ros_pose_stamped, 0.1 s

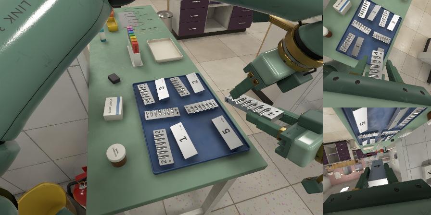R 510 -22 185, 49 83 -28, -86 51 0, 40. L 531 23 223, 26 35 -90, 84 -54 3, 53. Camera 180 39 473, 60 34 -72, 49 -87 0
right_pose: {position: {x: 0.5097, y: -0.0223, z: 0.1855}, orientation: {x: -0.398, y: 0.695, z: 0.297, w: 0.520}}
right_gripper: {position: 0.0398}
left_pose: {position: {x: 0.5307, y: 0.0227, z: 0.2232}, orientation: {x: -0.855, y: -0.468, z: -0.201, w: 0.094}}
left_gripper: {position: 0.0525}

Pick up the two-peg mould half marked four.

right_pose: {position: {x: 0.5097, y: -0.0222, z: 0.1858}, orientation: {x: -0.398, y: 0.694, z: 0.297, w: 0.521}}
right_gripper: {position: 0.0302}
left_pose: {position: {x: 0.5291, y: 0.0365, z: 0.2199}, orientation: {x: -0.880, y: -0.415, z: -0.217, w: 0.078}}
